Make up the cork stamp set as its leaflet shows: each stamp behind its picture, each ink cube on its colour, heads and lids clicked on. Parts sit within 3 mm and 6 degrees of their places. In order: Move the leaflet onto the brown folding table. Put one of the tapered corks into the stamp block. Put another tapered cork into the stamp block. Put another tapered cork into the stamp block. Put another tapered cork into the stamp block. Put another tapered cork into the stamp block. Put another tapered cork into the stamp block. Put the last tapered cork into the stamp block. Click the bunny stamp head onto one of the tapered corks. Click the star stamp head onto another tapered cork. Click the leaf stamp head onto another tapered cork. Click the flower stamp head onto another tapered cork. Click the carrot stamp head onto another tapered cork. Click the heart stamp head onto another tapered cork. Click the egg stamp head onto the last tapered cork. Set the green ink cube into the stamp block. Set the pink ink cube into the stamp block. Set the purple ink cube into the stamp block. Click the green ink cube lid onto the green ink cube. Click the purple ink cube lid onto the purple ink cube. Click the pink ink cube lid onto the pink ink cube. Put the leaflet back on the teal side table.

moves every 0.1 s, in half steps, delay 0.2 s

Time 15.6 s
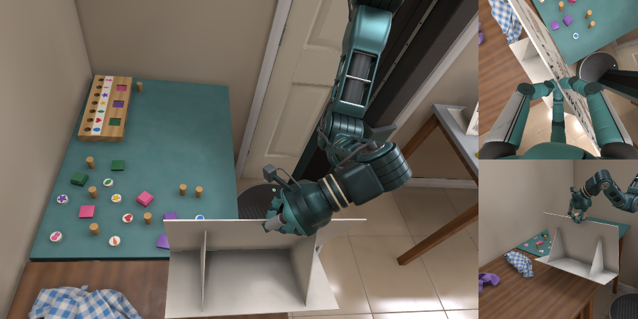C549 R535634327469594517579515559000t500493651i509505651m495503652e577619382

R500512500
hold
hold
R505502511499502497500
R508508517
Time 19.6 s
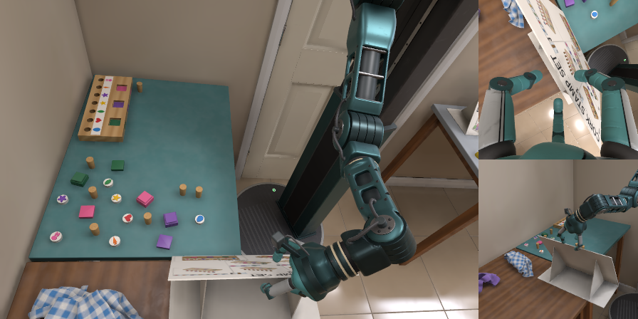C549 R543652306470594517579515559061t500461652i534519652m466519652e581609372

hold
hold
R499492502t500505500i496498500m504498500
R499486504499502497500
R503478514496508488500i496498500
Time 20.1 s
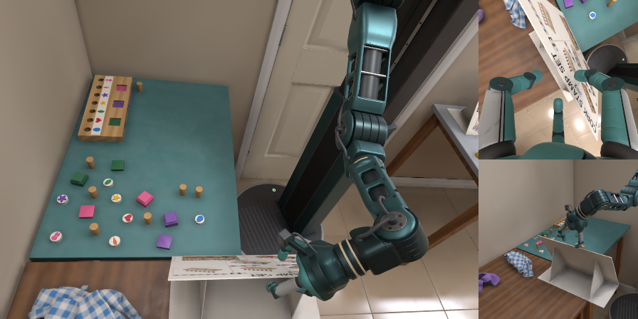C549 R545648306470594517579514559061t500462652i534519652m466519652e581607371

R508474527493514478500t500502500i497498500m502499500
R514476548491516470500t500509498i489494497m511494497
R516480566493514464500t500502500i498499500m502499500
R520488575493510467500t500498501i502501501m499500501
R522496579492502476500
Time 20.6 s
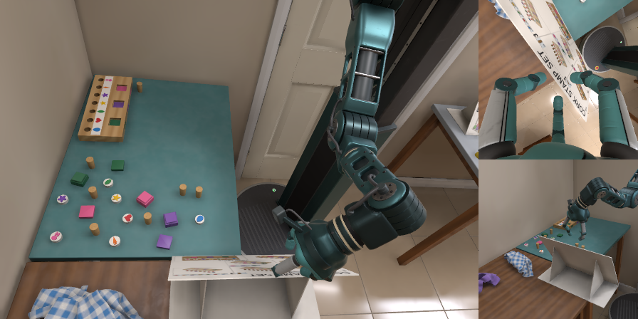C549 R547642313489599513586503551042t500471651i525514651m475515651e578611374

R523506578493492488500
R522512572492486497500
R517516557491488503500
R512518539489490505500
R506516521493494503500
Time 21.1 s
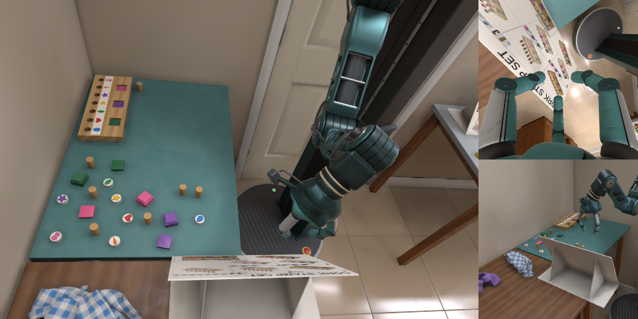C549 R553643333503600504584495555050t500467653i529517653m472516652e576625388

R501512506
R500508500500500500500
hold
hold
hold
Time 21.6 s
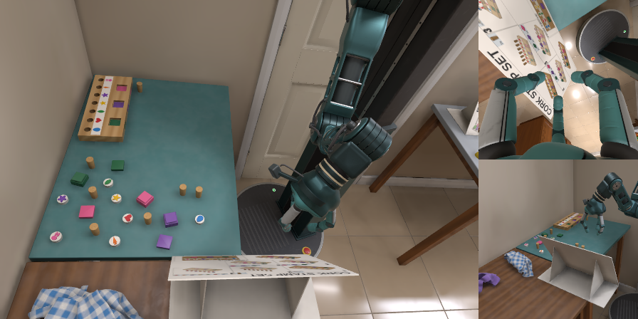C549 R554646337500600500582500558050t500467653i529517653m472516652e578631397

hold
B504500494
B510500482
B517500469
R491502499 B523499458
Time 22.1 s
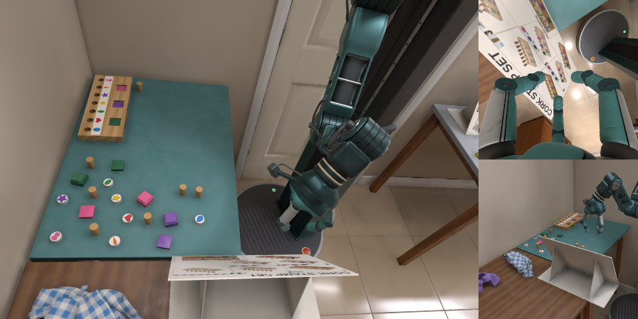C549 R553646338500600500582500557050t500467653i529517653m472516652e578631397

B529499448
B534498440
B538498433
B541497428
R499500504 B543497425
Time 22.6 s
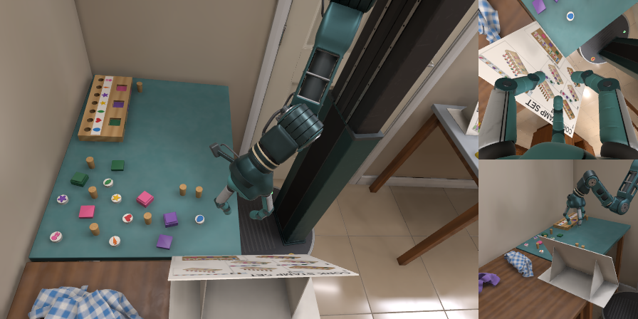C549 R517646345500600500592500540050t500467653i529517653m472516652e556631398

R497500503 B543497425
B542497427
B540497430
B537498436
B532498444
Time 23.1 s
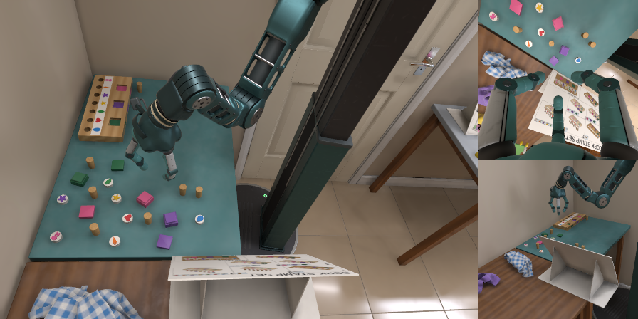C549 R468646369500600500599500513050t500467653i529517653m472516652e521631408

B527498452
B521499463
R504498498 B515499476
R506498496 B508499486
B505499500
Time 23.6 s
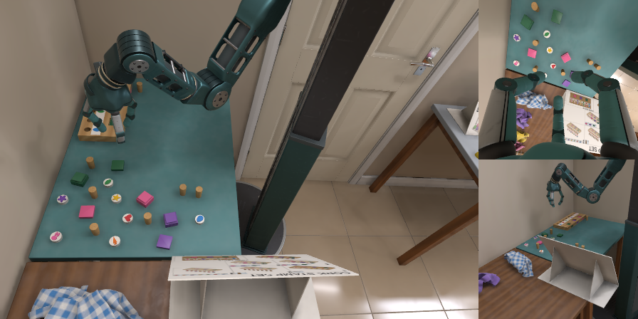C549 R441646392501600499600499494050t500467653i529517653m472516652e499631422

B511500516
B521500533
R496502500 B532501549
R490506501 B539502562
B543502568
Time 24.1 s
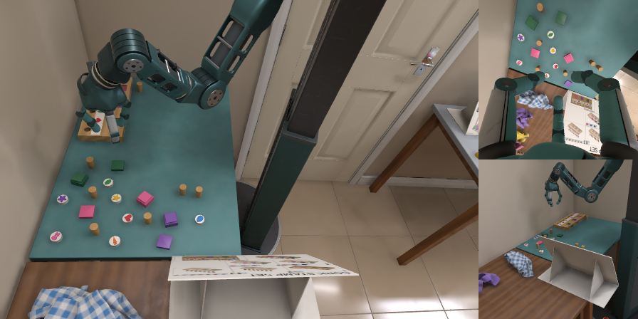C549 R439645388500600500600500499050t500467653i529517653m472516652e493631422

R496502498 B544502567
B541502563
B534502555
B524501540
B513501522
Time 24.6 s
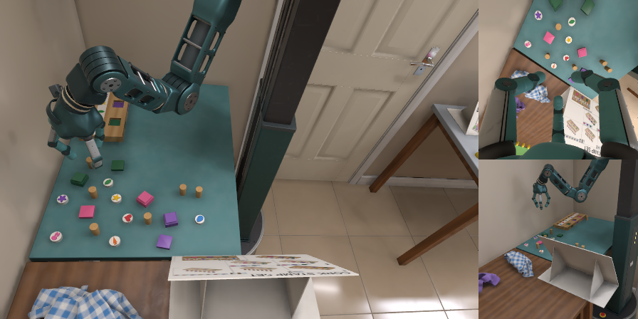C549 R432646367501600500597500522050t500467653i529517653m472516652e478631414

hold
R505496503
hold
hold
hold
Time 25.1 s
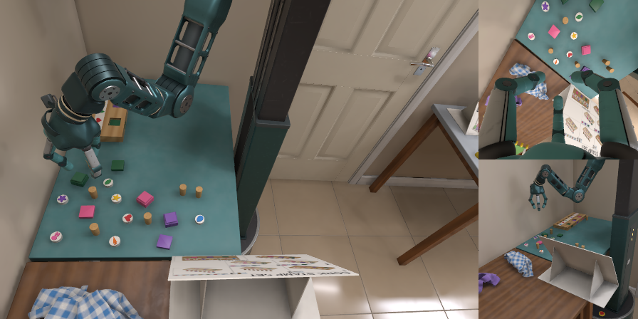C549 R433646362500600500596500528050t500467653i529517653m472516652e474631410

hold
hold
hold
hold
R514516503500506500500 B500500500
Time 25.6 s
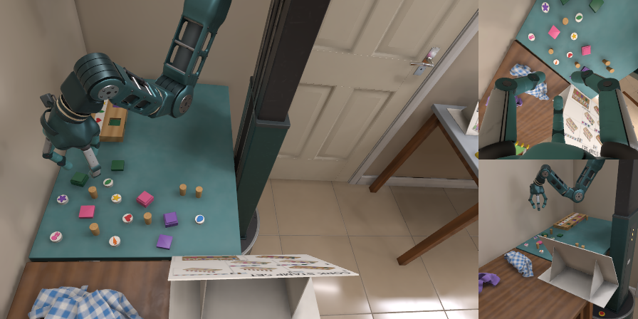C549 R432646362500600500596500528050t500467653i529517653m472516652e474631410

R528536505500512500500
R551548509500522500500
R571552512500530500500
R585552516500534500500
R587554516500536500500
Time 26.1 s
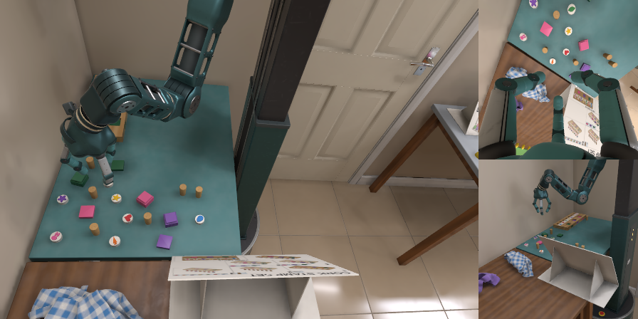C549 R440654364501600500599500516050t500467653i529517653m472516652e479634414

R573554514502532500500
R557554512502524500500
R535554507500516498500
R520556503500508498500
R508554500
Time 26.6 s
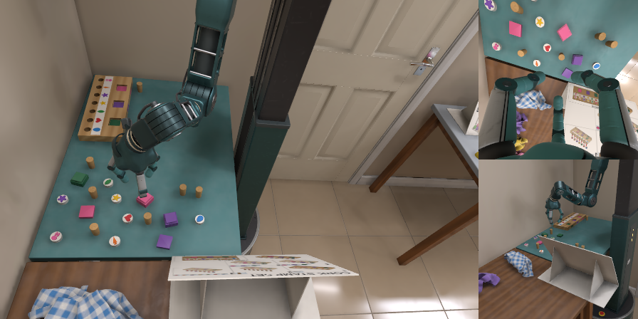C549 R460669368499600500599500488050t500467653i529517653m472516652e491640423

R502554500
R500552500
R500554502
R500554500
R500554500
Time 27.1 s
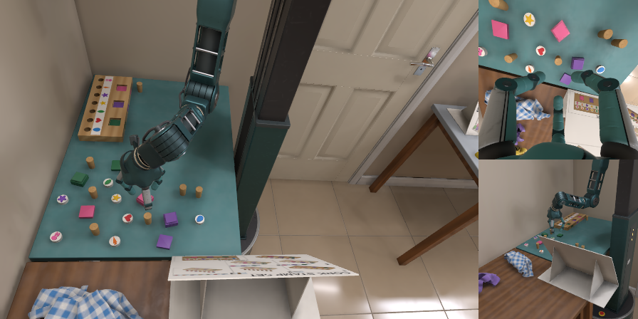C549 R462684368500600500599500485050t500467653i529517653m472516652e493641427

R500552500
R500554500
R500552500
R500552500
R500554500
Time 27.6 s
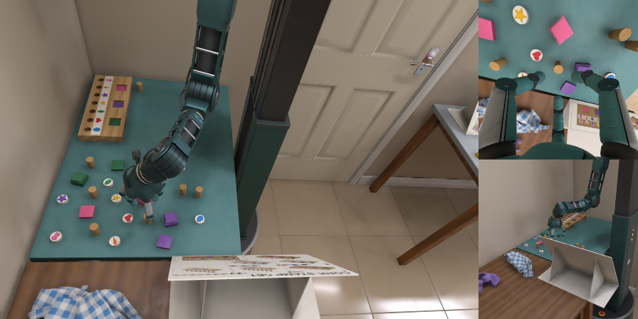C549 R462699368500600500599500485050t500467653i529517653m472516652e493642429

R500550500
R502530500
hold
hold
hold
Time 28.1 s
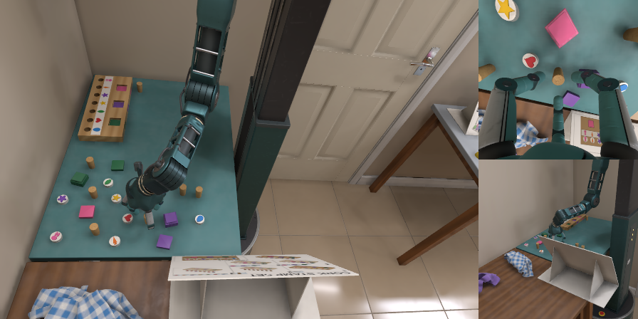C549 R462710368500600500599500485050t500467653i529517653m472516652e493642429

R500512502t500507500i495497500m505497500
R497526503t500512500i490494500m510494500
R498526501t500513500i489494500m510494500
R500518500t500506500i490494500m510494500
R500510500t500506500i495497500m505497500
R500504500t500503499i498499499m501499499
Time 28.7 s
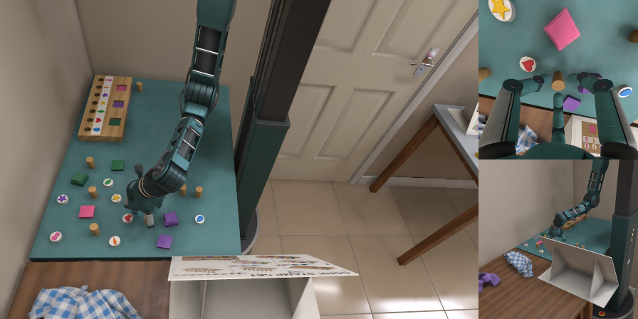C549 R462715368500600500599500485031t500477653i521512653m479512653e493641428

Rt500507498i494496497m506497497
R500496502t500510495i488493493m511494494
R493478513500502500500t500512494i485491492m515492492
R483458527500506500500
R471454550500510500500
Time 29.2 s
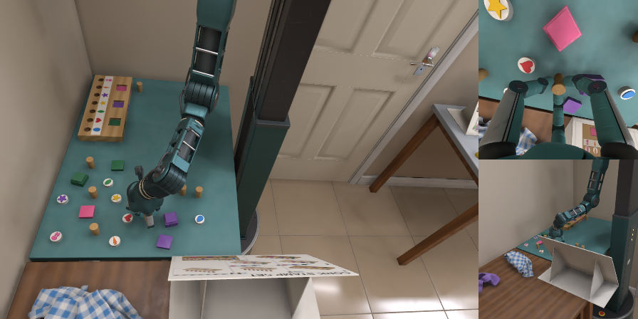C549 R462716368500600500599500485018t500483652i515509652m485509652e493641428

R458460574500514500500m514492493
R445474595500518500500
R438486606500520500500
R435492607502520500500
R435494607502520500500
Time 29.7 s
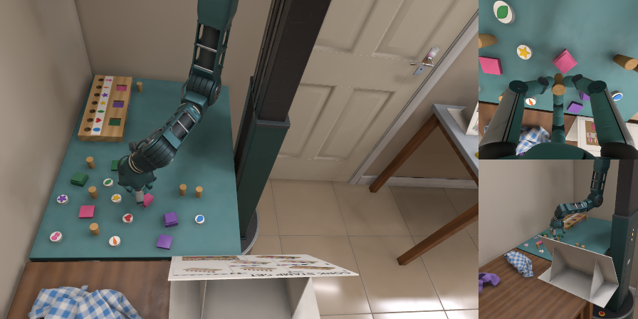C549 R452705384500600499597499475017t500484652i515509652m485509651e494644441

R435494609501522502500
R437492610501522502500
R437492610502520500500
R435492609502520500500
R433494609501520502500
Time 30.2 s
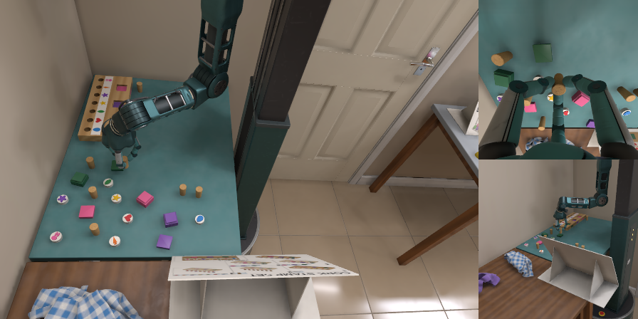C549 R434703414501600499590499456017t500484652i515509652m485509651e498644451

R433492609501520502500i485493492m514493492
R433492609502522500500t500509496i485493492m515493492
R435494607502522500500i485493492m515493492
R433496609504520501500i485493492m515493492
R433498609504520501500i485493492m515493492
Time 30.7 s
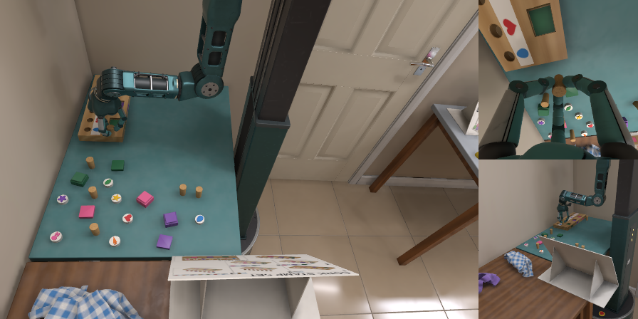C549 R416701444501600499579499439017t500485651i515509652m485509652e493644449

R433500609501520502500i485493492m515493492
R433502607501520502500i485494492m515493492
R440502598502520500500i485494492m515494492
R448502584502516500500i485494492m515494492
R462502558502512500500i485494492m515494492
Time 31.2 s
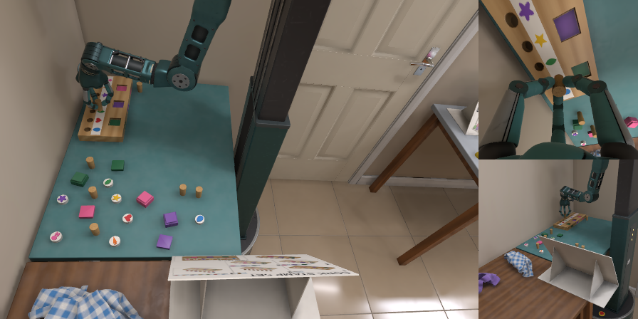C549 R398701473500600499566499425017t500485651i515509652m485509652e475641453

R477502535i485494492m515494492
R490502514502502500500i484494492m516494492
R499500504i484494492m516494492
Ri484494492m516494492
Ri484494492m516494492
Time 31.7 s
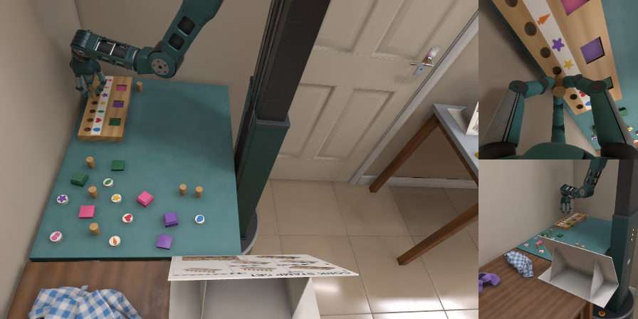C549 R389702487501600499559499419016t500485651i515509651m485509651e463637458

R498500500i484495492m516494492
R498502501i484495492m516494492
R497504503i484495492m516494492
R497518503i484495492m516494492
R497534503i484495492m516494492
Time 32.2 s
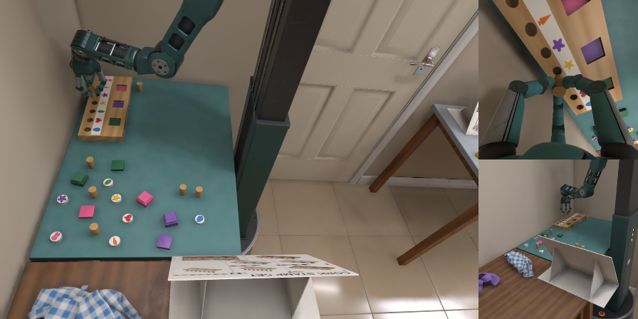C549 R389702487500600500559500419016t500485651i515509651m485509651e463637458

R499538504i484495492m516494491
R500532502i484495492m516494491
R500528500i484495492m516495491
R500524498i484495492m516495492
R500518498i484495492m516495492
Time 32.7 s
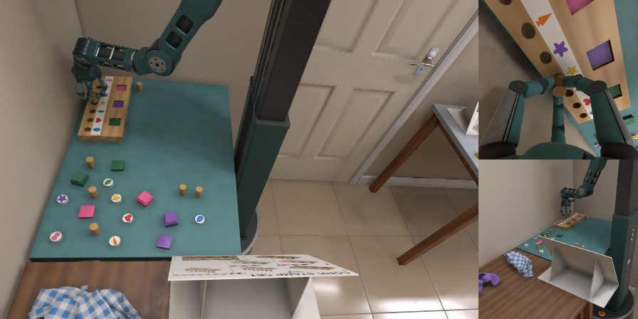C549 R389709488501600500559499419016t500485651i515509651m485508651e461636459

R500514500i483495492m516495492
Ri483495492m516495492
Rt500508497i483495492m516495492
Ri484495492m516495492
Ri483495492m516495492
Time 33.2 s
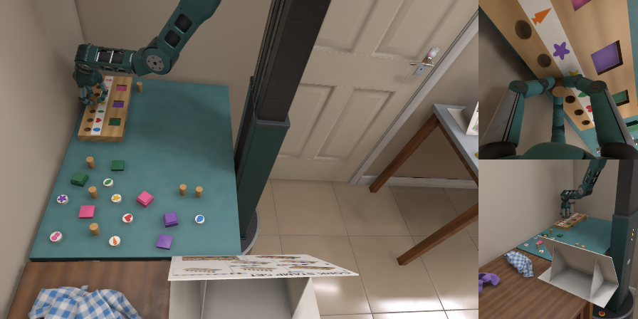C549 R388714488500600500559500419016t500485651i515509651m485509651e459635459

Rt500506497i487496494m512496494
Rt500502499i496499498m504499498
R500500500t500499500i501500500m499500500
R500498500t500499500i501501500
Rt500498500i501501500m499501500
R500496500t500498500i502501500m498501500
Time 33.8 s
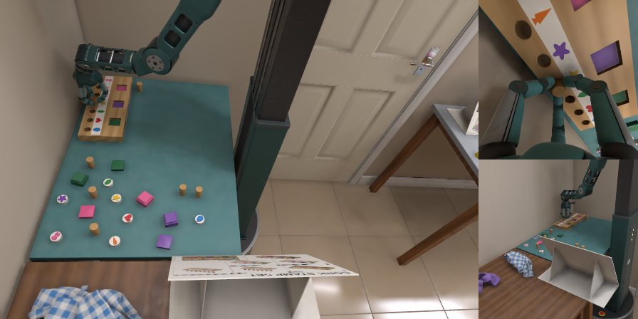C549 R389714488500600500559500419019t500484652i516509652m484509651e460635459

R500490500t500493500i505503500m495503500
R505472495t500488500i510506500m490506500
R514456487500502502500t500487501i510506501m490506501
R533460467500504502500
R555474446500506500500
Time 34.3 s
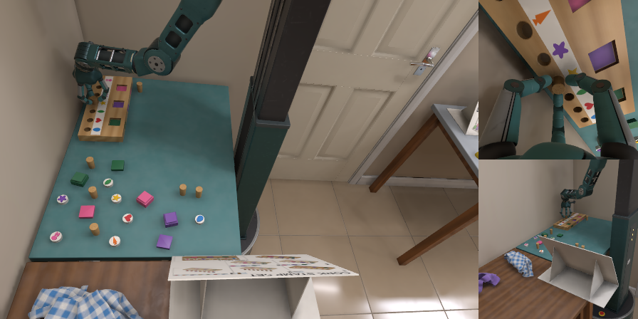C549 R389711488500600500559500419032t500476652i521512652m479512652e461636459

R574488428500506498500t500498500
R585498417500506498500
R588504413
R588504413498502500500
R588504415498500500500
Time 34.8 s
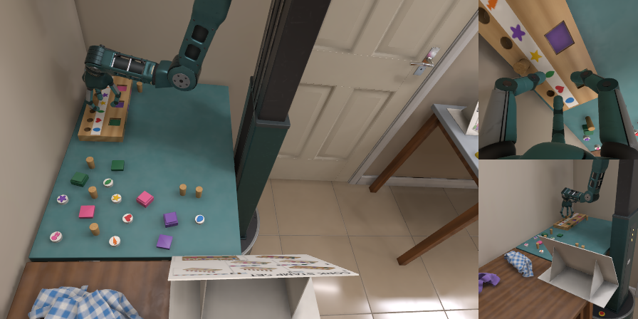C549 R405704472500600500555501416049t500467653i528516653m472516652e480643452

R588504415500496500500
R590504414499490498500
R588504415499486498500
R585504419498482500500
R580504421498478500500
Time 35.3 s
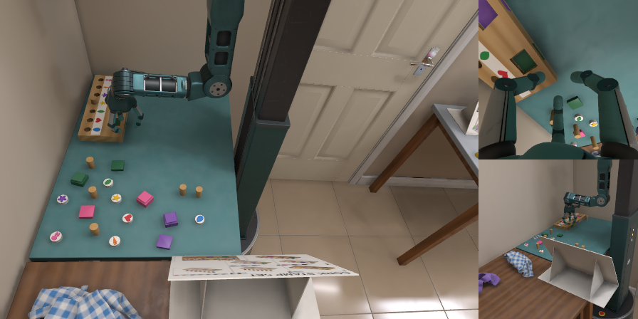C549 R429705449499600501557501418049t500467653i528516653m472516652e503644452

R574504428499474498500
R569504431499472498500
R567506432499468498500
R566508434499466498500
R564508436497464497500
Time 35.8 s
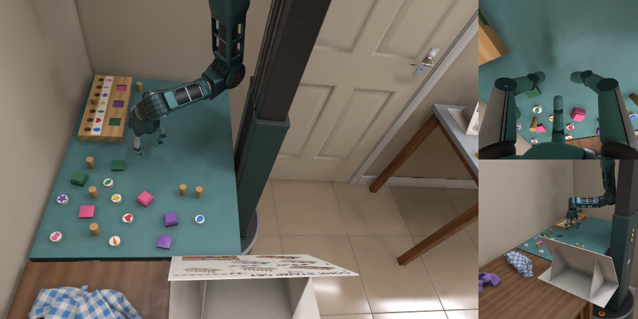C549 R451705429499600501574501432049t500467653i528516653m472516652e510643463

R566510434497462497500
R571510432498462500500
R572510428498460500500
R570512429500464498500
R564512436500470498500
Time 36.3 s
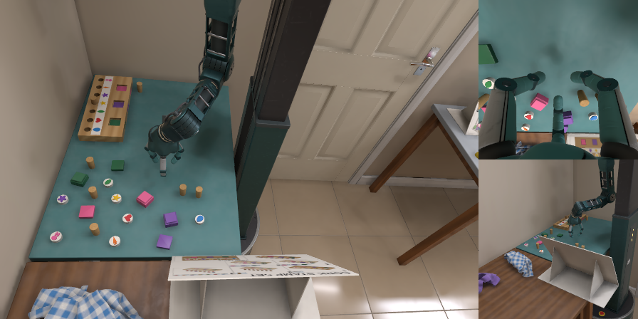C549 R468707413499600500591501458049t500467653i528516653m472516652e502643468

R545512454499478498500
R528512470499488498500
R514506487499494498500
R505502497
hold
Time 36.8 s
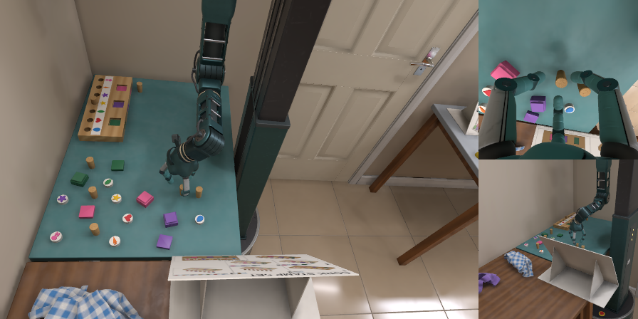C549 R484710397499600500599501484049t500467653i528516653m472516652e497644459

hold
R500512500t500503500i497498500m502499500
R500526502t500509500i492495500m507496500
R500526502t500512500i489494500m510494500
R500518500t500512500i489494500m511494500
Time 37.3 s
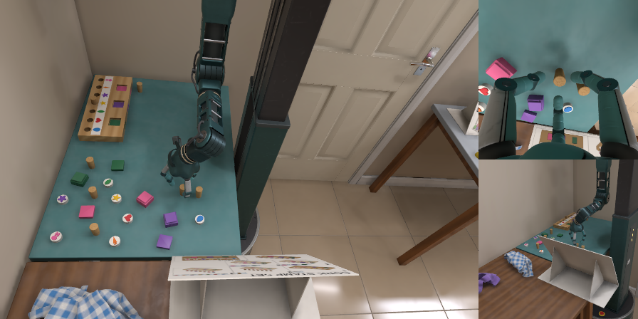C549 R485711397500600500599500485049t500467653i528516653m472516652e497644459

R500510500t500503499i496498498m503498499
R500504500t500507498i491495496m508495497
Rt500503500i498499500m503498500
R500500502500502500500t500504499i495497499m505497499
R491492510500504500500t500507496i490495495m510494495
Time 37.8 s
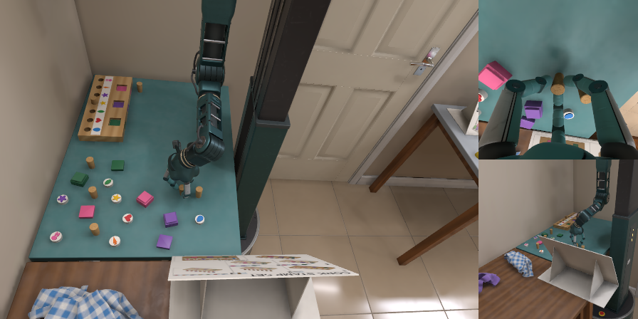C549 R484716397500600500599500485023t500480652i516509652m482510652e497644459

R478484523500510500500t500511495i485492492m514492492
R458480545500520500500t500510495
R442480564500530500500i487493493
R434480574500538500500
R429482577501544502500
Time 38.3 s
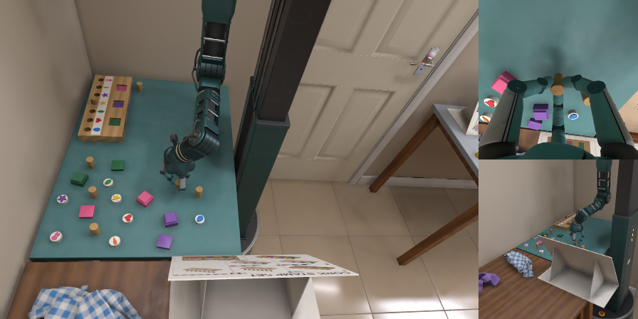C549 R481714401500600500598500479017t500483651i513508651m485509652e498643463

R429482575501544502500
R434482572502542500500
R437482569502540500500
R438482567501538502500
R435484570501536502500
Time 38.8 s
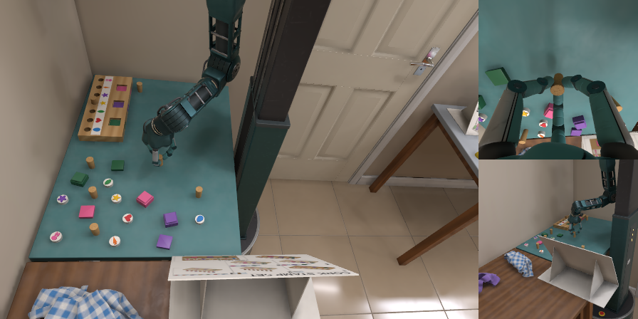C549 R462709420501600500583499445017t500483651i513508651m485509652e508642468

R432486571501534502500
R427486576501530502500
R421486581502526500500
R416486588502522500500
R412488593504518501500
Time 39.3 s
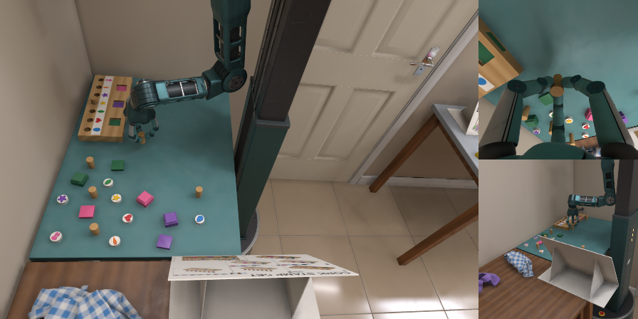C549 R442704442500600499558499418017t500483651i513507651m485509652e511643457

R410490595504512501500
R407492596501508502500
R409492596
R410494595502500500500
R410494595502496500500
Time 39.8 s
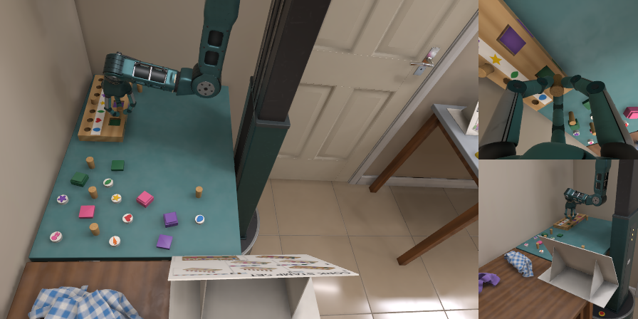C549 R419701467500600499545499411017t500483651i513507651m485509652e492644450

R410494595504494501500
R416498586502494500500
R428502572501494502500
R448506551501494502500
R470506529
